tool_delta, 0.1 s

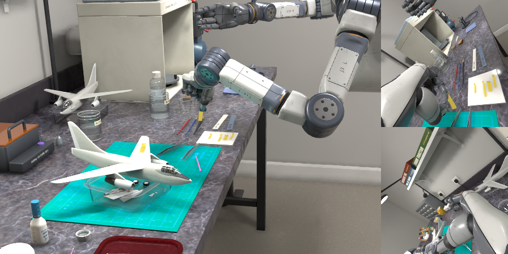R 76 178 1555, -25 -2 -97, -97 0 25, 96, tips 15 -12 123, 21 106 124, 4 106 125, -13 107 122, -28 104 102. L 10 394 1335, -18 93 32, 13 34 -93, 0, tips 18 -39 106, 19 -50 108, 7 -45 63, -10 -43 56, -22 -42 51. Camera 505, -1 32 95, 100 4 0

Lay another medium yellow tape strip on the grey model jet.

R500500500 L484515488495487487500t500496498i501504497m500500500r500501500l500500500
